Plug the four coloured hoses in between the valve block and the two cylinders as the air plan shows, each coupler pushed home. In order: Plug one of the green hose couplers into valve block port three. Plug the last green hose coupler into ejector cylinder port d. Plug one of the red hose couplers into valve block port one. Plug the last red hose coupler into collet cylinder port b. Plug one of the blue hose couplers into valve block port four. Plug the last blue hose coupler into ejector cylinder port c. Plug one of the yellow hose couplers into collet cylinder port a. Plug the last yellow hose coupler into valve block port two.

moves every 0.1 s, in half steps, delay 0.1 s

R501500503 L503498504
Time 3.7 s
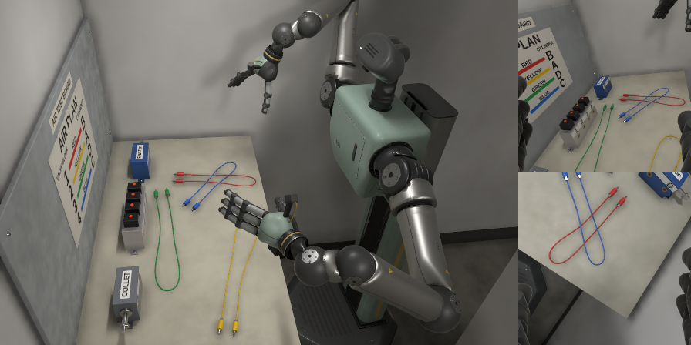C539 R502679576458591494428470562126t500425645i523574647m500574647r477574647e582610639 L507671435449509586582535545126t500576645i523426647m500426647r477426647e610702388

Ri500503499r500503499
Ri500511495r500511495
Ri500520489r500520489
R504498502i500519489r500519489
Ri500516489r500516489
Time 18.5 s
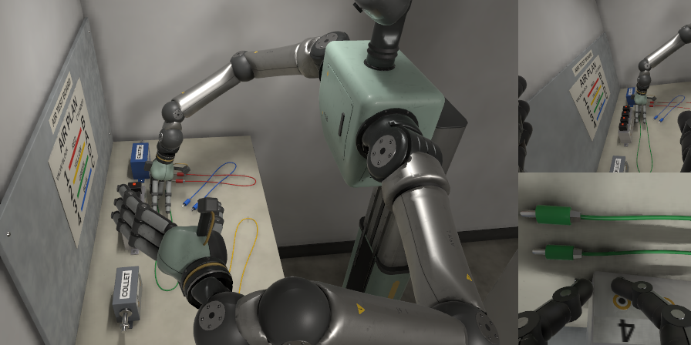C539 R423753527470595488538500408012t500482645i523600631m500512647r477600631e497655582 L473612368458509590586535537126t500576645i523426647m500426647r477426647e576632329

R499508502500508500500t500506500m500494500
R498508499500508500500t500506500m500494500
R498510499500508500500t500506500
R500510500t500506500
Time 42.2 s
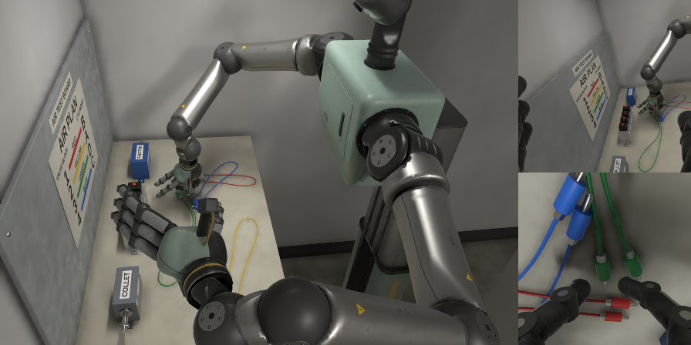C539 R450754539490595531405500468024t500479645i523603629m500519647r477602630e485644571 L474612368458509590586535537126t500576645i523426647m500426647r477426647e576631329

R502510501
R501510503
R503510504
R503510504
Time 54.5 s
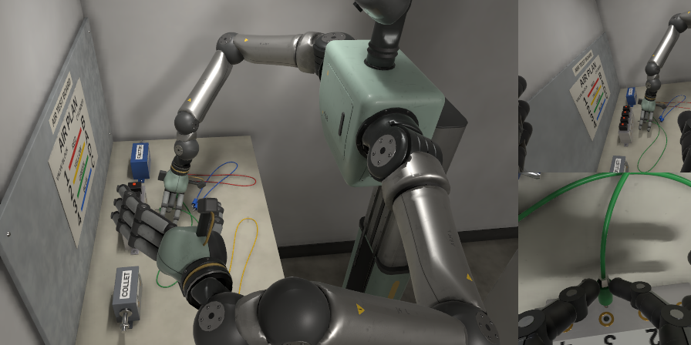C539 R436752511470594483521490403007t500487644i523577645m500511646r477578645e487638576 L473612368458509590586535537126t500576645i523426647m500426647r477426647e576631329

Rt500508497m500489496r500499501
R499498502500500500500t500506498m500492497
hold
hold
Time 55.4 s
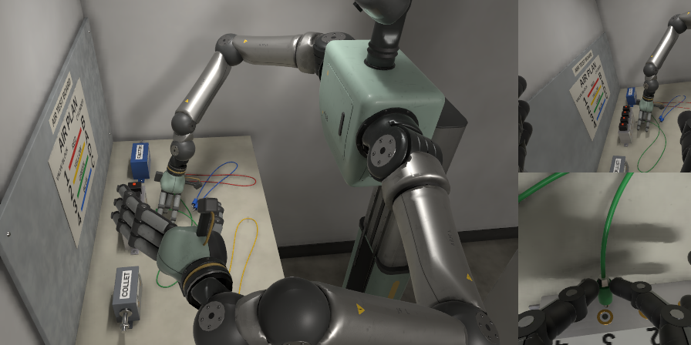C539 R434752510470594483521490403008t500486645i523577645m500512646r477577646e486638575 L473612368458509590586535537126t500576645i523426647m500426647r477426647e576631329

R490498502
R490498502
R490498502
R492498503
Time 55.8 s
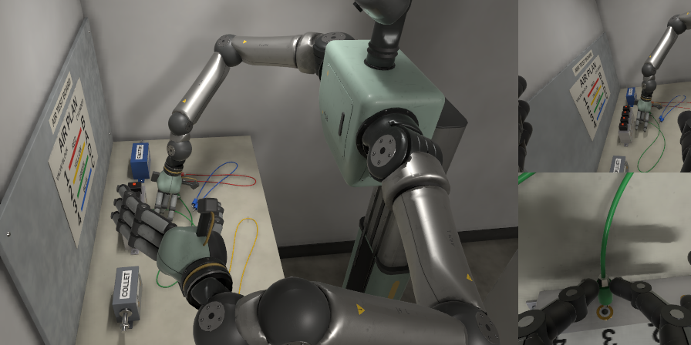C539 R431752510471594483521490403008t500486645i523577645m500512646r477577646e485638574 L473612368458509590586535537126t500576645i523426647m500426647r477426647e576631329

R493500501e494496490
R493500501
R495498502
R496496503
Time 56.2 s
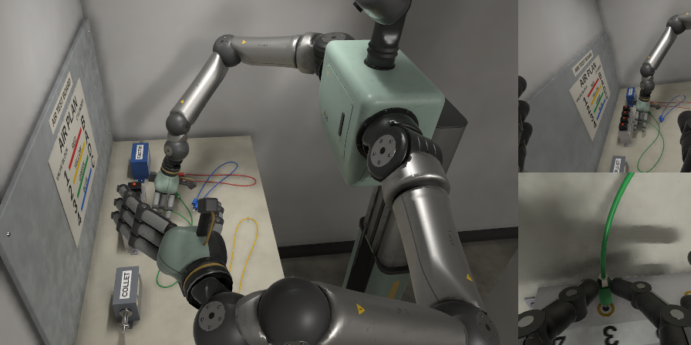C539 R430752510471594483521490403008t500486645i523577645m500512646r477577646e484638572 L473612368458509590586535537126t500576645i523426647m500426647r477426647e576631329

R497498501
R496498500
R495498502
R493498501t500507497m500490496r500501499
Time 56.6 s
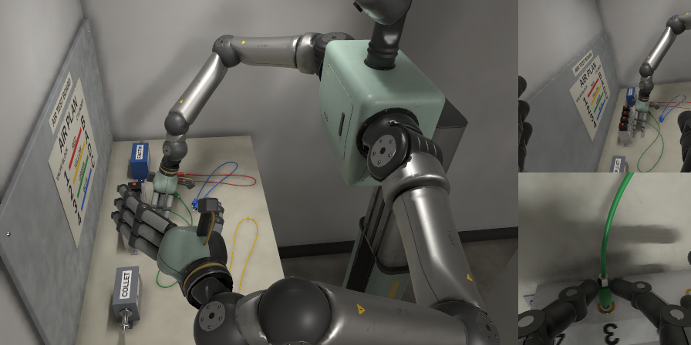C539 R429752510471594484521490403008t500486645i523577645m500512646r477577646e484638572 L474612368458509590586535537126t500576645i523426647m500426647r477426647e576631329

R493498501t500509497m500488495
R493498501t500510496m500485494
Rt500511495m500483492
Rt500512495m500481491
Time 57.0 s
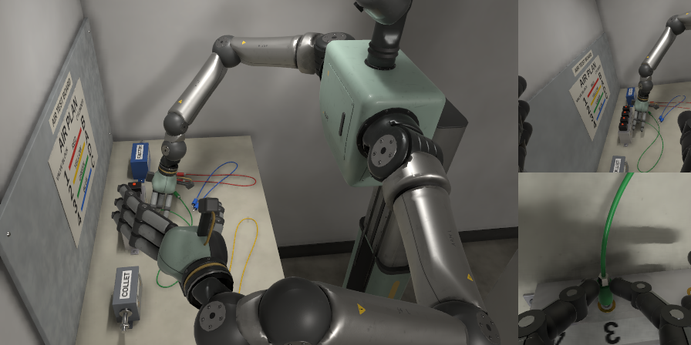C539 R428752510471594484521490403008t500487644i523577645m500512646r477578645e484638571 L474612368458509590586535537126t500576645i523426647m500426647r477426647e576631329

Rt500513494m500479490
Rm500480490
R500498500t500506497m500490496
R502498501t500499500m500501500
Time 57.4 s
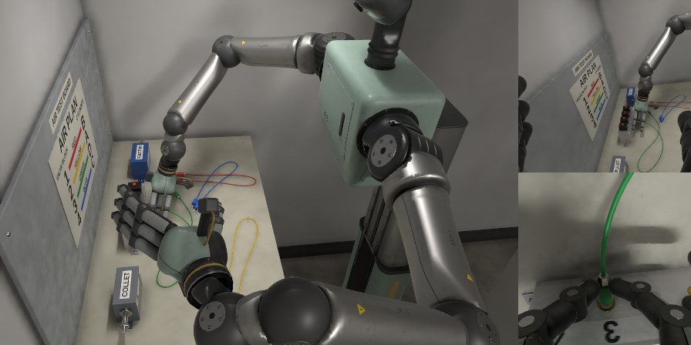C539 R428752510471594484521490403007t500487644i523577645m500512646r477578645e484638571 L474612368458509590586535537126t500576645i523426647m500426647r477426647e576631329

hold
Rm500501500
R505500503t500499500
R510502503t500498500m500501500
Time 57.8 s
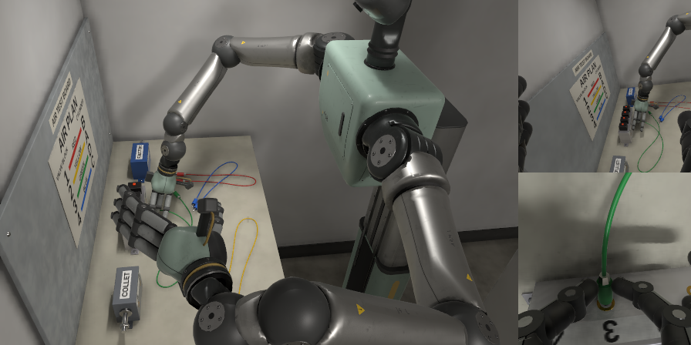C539 R428752510470594483521490403011t500485644i523577645m500514646r477578645e484638572 L473612368458509590586535537126t500576645i523426647m500426647r477426647e576631329

R511504501t500496500m500503500
R510504503
R508502502i500505498r500504498
Ri500513493m500502500r500514492
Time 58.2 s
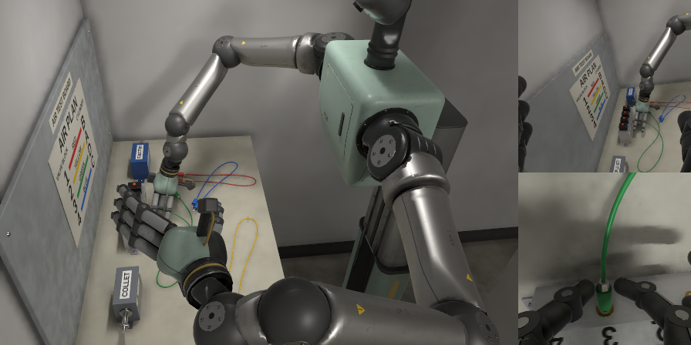C539 R430753510470594483521490403017t500482645i523578645m500516646r477579644e484639572 L474612368458509590586535537126t500576645i523426647m500426647r477426647e576631329

Rt500499500i500514492r500517491
Ri500513492r500516490
Ri500515489r500513490
R501500503t500503500m500496500r500507494
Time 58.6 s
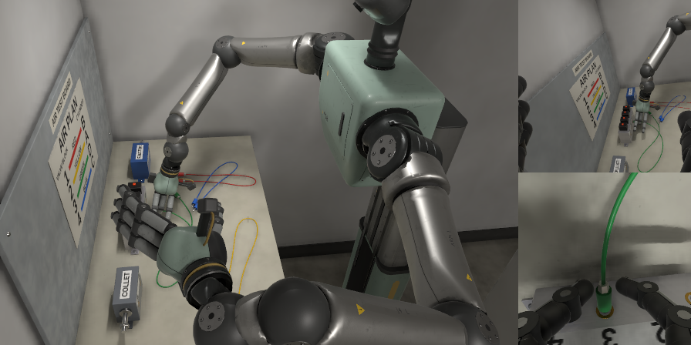C539 R430753510470594483521490403019t500481645i523596634m500518646r477597634e484639572 L473612368458509590586535537126t500576645i523426647m500426647r477426647e576631329

R500500504t500504500m500495500
Rm500495500
R501498503t500504500m500495500
R497498501t500504500m500495500
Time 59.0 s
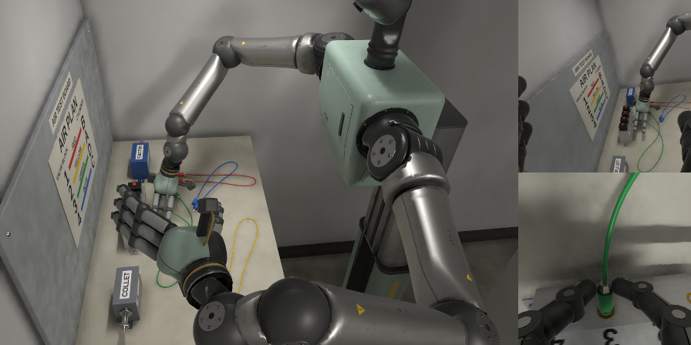C539 R429753510471594483521490403010t500485645i523602629m500512647r477602629e484639572 L473612368458509590586535537126t500576645i523426647m500426647r477426647e576631329

R494496499t500504500m500495500
R491494500t500504499i500499501m500492497
R487494500t500514494i500496504m500477488r500497502
R483494498t500523487i500494505m500464476r500494505
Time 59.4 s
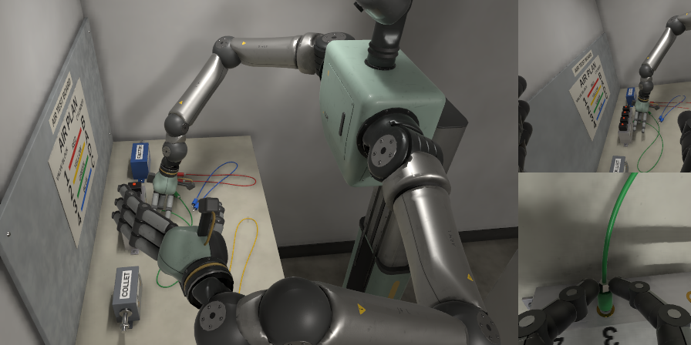C539 R429753510471594484522490403006t500487645i523602630m500510647r477602630e484639571 L474612368458509590586535537126t500576645i523426647m500426647r477426647e576631329

R481494497t500526484i500494505m500461472r500494505
R479494498t500526485i500494505m500461473r500494505
R475492496i500494505r500494505
Ri500493505r500493505
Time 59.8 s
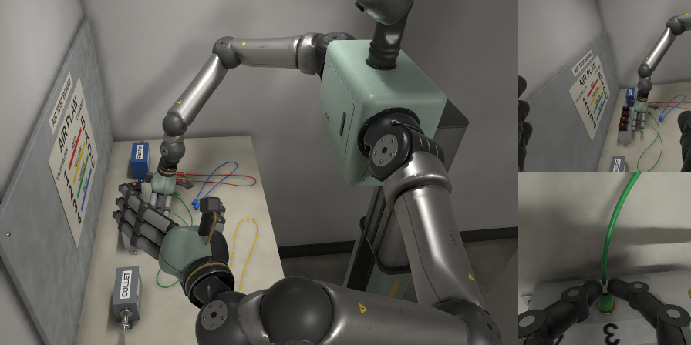C539 R427753510472595484522490403003t500489643i523595636m500509646r477594636e483639570 L474612368458509590586535537126t500576645i523426647m500426647r477426647e576631329

R481492497r500494504
hold
Ri500496502r500496502
R481494497t500524487i500496502m500463475r500496502
R488496498t500512495i500499501m500480491r500499501
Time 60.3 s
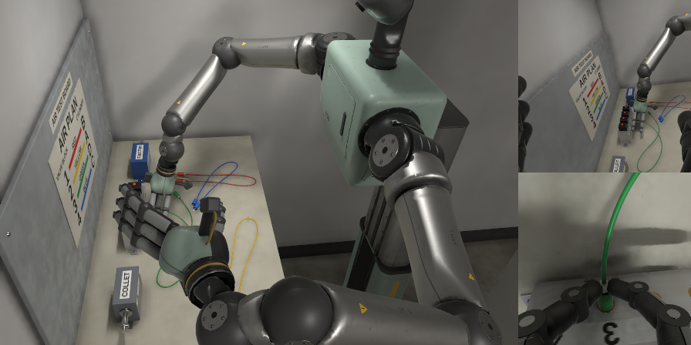C539 R427753510472595484521490403003t500489643i523586641m500509646r477586641e483639570 L474612368458509590586535537126t500576645i523426647m500426647r477426647e576631329

R496496500t500499500i500503498m500499500r500503499
R498498499m500501500
hold
R499488502t500500499m500500499r500501499
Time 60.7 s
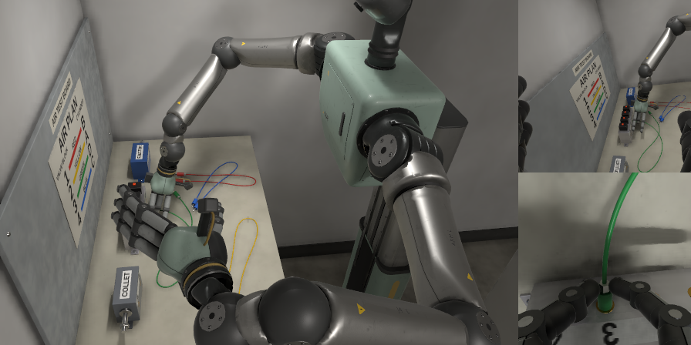C539 R427753509471594484521490403008t500487644i523589640m500512646r477589640e484639571 L473612368458509590586535537126t500576645i523426647m500426647r477426647e576631329

R504472502t500499500m500500499r500502498
R515462515500508500500t500495500i500502499m500505499r500504497e504476518
R528462537502522501500t500493501i500507495m500508500r500512492e514474534
R538474553504538502500i500510493m500507501e519488537
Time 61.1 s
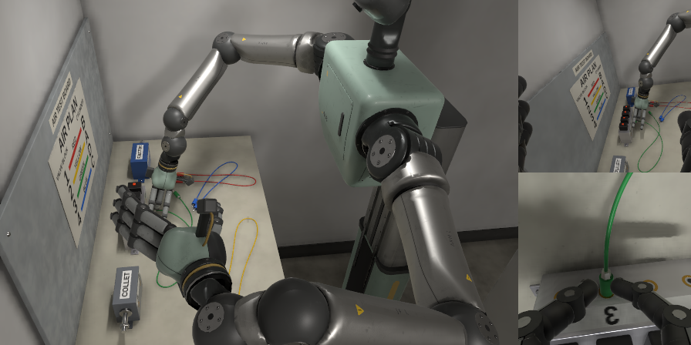C539 R430746513469594486514490401015t500483644i523591638m500516646r477589640e485634576 L473613368458509590586535537126t500576645i523426647m500426647r477426647e576631329

R543496565505550503500t500496501i500509493r500508494e517502527
R543514570506558501500i500506495r500504497e513510518
R539522572507560499500i500503497r500504497e509516509
R532526560507558499500t500499500i500504496e502524496
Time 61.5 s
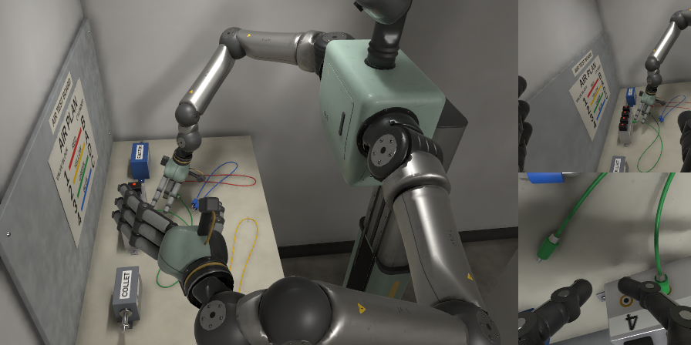C539 R439747528467594504473495404022t500480645i523599633m500519646r477597634e489636581 L474612368458509590586535537126t500576645i523426647m500426647r477426647e576631329

R527532548507558499500i500504496r500504496e494530481
R517532532505550498500t500499500i500503498r500504496e487528468
R507526513503538499500e484524462
R504516505503524499500i500504496r500502498
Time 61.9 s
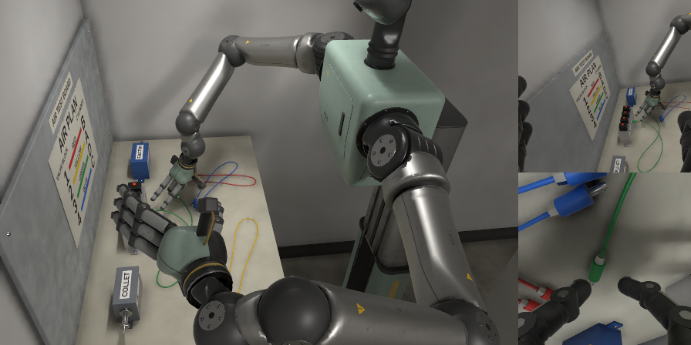C539 R442754535472594520440499420023t500479645i523600631m500519646r477598633e488642576 L473612368458509590586535537126t500576645i523426647m500426647r477426647e576631329

R502504501
hold
Ri500502498
R499500502i500502498
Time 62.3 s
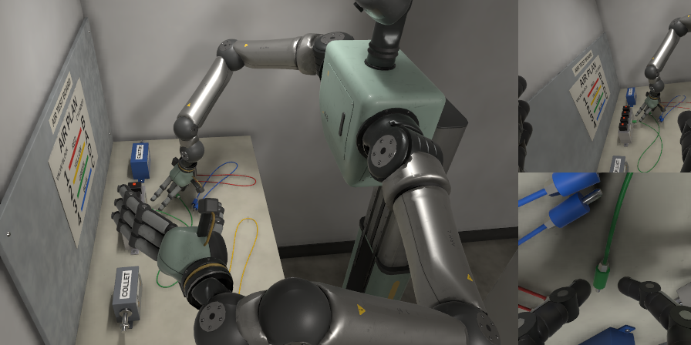C539 R443755535473594521437499422023t500479645i523602630m500519646r477596635e487642575 L474612368458509590586535537126t500576645i523426647m500426647r477426647e576631329

R499500502500502500500i500502498
R498500504497508496500
R495498504495516493500
R493498505489526490500i500502498
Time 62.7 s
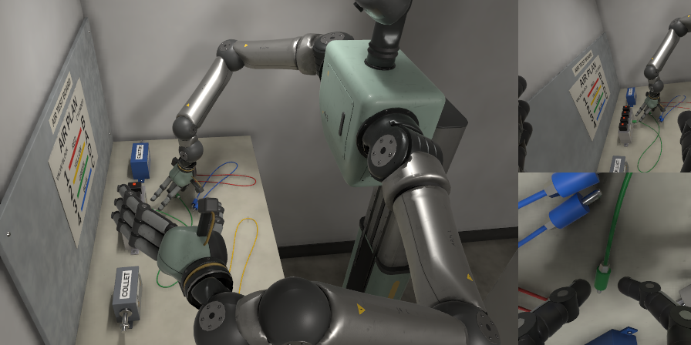C539 R443755535477595521433500426023t500479645i523602629m500519646r477596635e487643574 L474612368458509590586535537126t500576645i523426647m500426647r477426647e576631329

R492498507485536485500r500504497
R494498511481538484500i500501500
R497498510481536485500i500499501
R495498509483532489500r500505496
